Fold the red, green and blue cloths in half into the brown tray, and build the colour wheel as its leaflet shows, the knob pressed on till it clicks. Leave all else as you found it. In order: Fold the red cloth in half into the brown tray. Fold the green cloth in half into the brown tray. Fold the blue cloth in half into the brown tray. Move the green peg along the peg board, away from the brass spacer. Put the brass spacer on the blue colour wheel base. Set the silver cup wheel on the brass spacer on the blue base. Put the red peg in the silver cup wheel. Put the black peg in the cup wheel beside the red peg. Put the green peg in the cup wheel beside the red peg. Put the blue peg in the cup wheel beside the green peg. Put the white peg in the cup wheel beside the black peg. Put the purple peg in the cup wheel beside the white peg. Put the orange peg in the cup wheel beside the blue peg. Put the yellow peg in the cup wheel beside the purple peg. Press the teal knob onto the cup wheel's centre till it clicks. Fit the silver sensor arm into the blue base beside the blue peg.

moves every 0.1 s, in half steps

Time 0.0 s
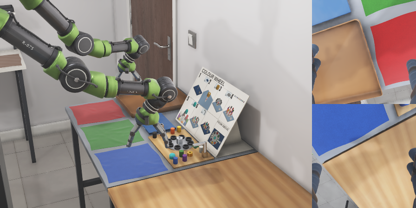C524 R491706621500600500600500499126t500425646i512574647m488574647e431623593 L462706772500600500400500502126t500575645i512426647m488426647e415631717

R498498498 L498498498
L499496496
R498496500502498498500t500501500i500499500m500499500 L503496493500504498500t500499500i500501500m500501500
R501496504505494495500 L510494486497508496500
R503494507509488494500 L516494479497512494500
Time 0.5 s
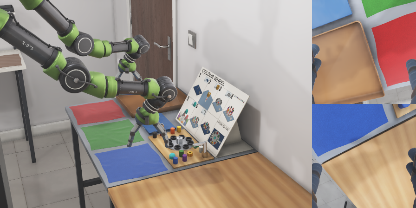C524 R491706622501600501600499501126t500426646i512573647m488573647e430624593 L464706771501600499400501504126t500574646i512427647m488427647e415631717

R508492511513482492500t500503501i500498501m500498501 L525490469495518495500t500497501i500502501m500502501
R513490514516478489500t500506502i500495501m500495501 L533486459495522493500t500493503i500505502m500505502
R513488518519474484500t500502501i500498501m500498501 L539484450492528491500t500497501i500502501m500502501
R514484522521470482500t500507502i500495501m500495501 L544482443492532489500t500493503i500506502m500506502
R512482522521468482500t500499499i500501499m500501499 L543482437492534489500t500502499i500499499m500499499
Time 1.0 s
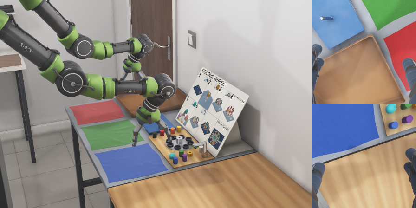C524 R495704626509598516598488518120t500432648i512569648m488569648e428627592 L472703761506600493403508523120t500568648i512431648m488431648e415633712

R510480522521466482500t500506501i500495501m500495501 L541480435492536489500t500493502i500506502m500506502
R508480521519466482500t500499498i500500499m500500499 L539480436492536489500t500502497i500499498m500499498
R506478521519466482500t500504501i500496501m500496501 L537480434492536489500t500497501i500503501m500503501
R504476520519466482500t500512502i500491502m500491502 L534478433492536489500t500490502i500508502m500508502
R501474518517464483500t500501500i500500499m500500499 L532478433492536491500t500501499i500498499m500498499
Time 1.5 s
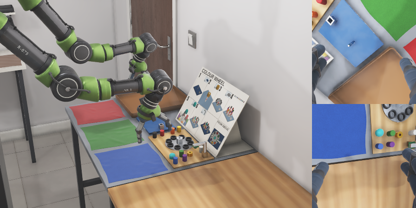C524 R497699632515593534587471540107t500439648i512563649m488563649e423630590 L481699747511598485414517548109t500563649i512436649m488436649e415636706

R501472516515464483500t500506501i500496501m500496501 L530478431492536491500t500495500i500503500m500503500
R499474516515464483500t500494497i500503498m500503498 L526476432492536491500t500506496i500496497m500496497
R497472515515464483500t500500499i500500499m500500499 L524476430492538491500t500501498i500500498m500500498
R492472514513464483500t500509501i500493501m500493501 L519476429493538493500i500500498m500500498
R490472512513462481500t500497499i500503499m500503499 L517476430495538493500i500499500m500499500
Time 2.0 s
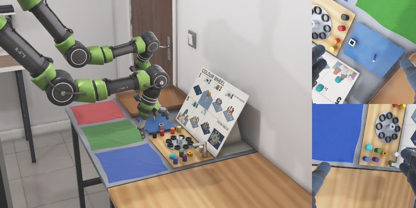C524 R497694636515587547571457556106t500439647i512562648m488562648e419634589 L487695734511597477430524567113t500565646i512435647m488435647e414638699

R488470512513462481500t500505500i500496500m500496500 L515474430495538493500t500492501i500506501m500506501
R487470508511462482500t500495497i500501498m500501498 L512474431495538493500t500498500i500503500m500503500
R485470507509464484500t500504500i500497500m500497500 L510474431495538493500t500492501i500507501m500507501
R483470505509462484500t500512501i500491501m500491501 L508474431495538493500t500501499i500501499m500501499
R480472504507462482500t500502500i500499500m500499500 L506474432497538493500t500495500i500503500m500503500
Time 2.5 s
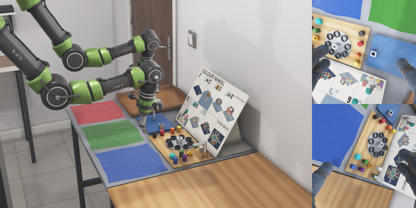C524 R494687639510580558544443570094t500446647i512557648m488557648e415637588 L491689717508595470456530584102t500559646i512440647m488440647e412640694

R480472502507462482500t500505500i500496500m500496500 L502476433497538493500t500489501i500508501m500508501
R480470500507462482500t500494498i500504498m500504498 L500474433497538494500t500498500i500501500m500501500
R477470498505462483500t500498499i500502499m500502499 L496474434497538494500t500494500i500505500m500505500
R477470496505462483500t500497499i500502499m500502499 L494474434497538494500t500505499i500497499m500497499
R475472495503462483500t500501500i500499500m500499500 L492474434499540494500t500501499i500499499m500499499
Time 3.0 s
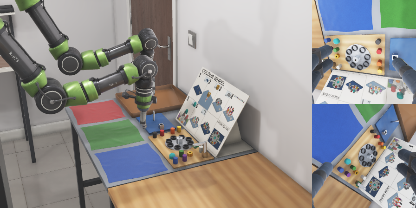C524 R489681639503577564514437576098t500443646i512558647m488558647e410639586 L490684703503594467483533593092t500554646i512444647m488444647e408642688

R472474493503462483500t500505500i500496500m500496500 L490472437499540494500t500503499
R472474491501462482500t500501500i500499500m500499500 L489472439499540494500t500499500i500501500m500501500
R472474489499462482500t500507500i500494500m500494500 L487474439499538494500t500494500i500505500m500505500
R471474487499462482500t500499500i500498500m500498500 L485474440499538494500t500499500i500501500m500501500
R471474485497462484500t500504500i500497500m500497500 L483474442501538494500t500493500i500505500m500505500
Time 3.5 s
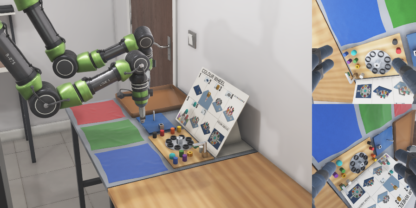C524 R484675637495577563483437576089t500448646i512553647m488553647e406642584 L488678690497594467513533593089t500552646i512446647m488446647e405644684

R470476483497464484500t500499500i500500499m500500499 L482472444501540494500t500501500i500502500m500502500
R470474481497464482500i500499500m500499500 L480472445501540494500t500496500i500503500m500503500
R470476479495464483500t500501500i500498500m500498500 L478472447501538494500t500502500i500502500m500502500
R469476477495462483500t500506500i500495501m500495501 L476474448501538494500t500501500i500501500m500501500
R471476477493462483500t500502500i500497501m500497501 L476474449503538493500t500499500i500501500m500501500
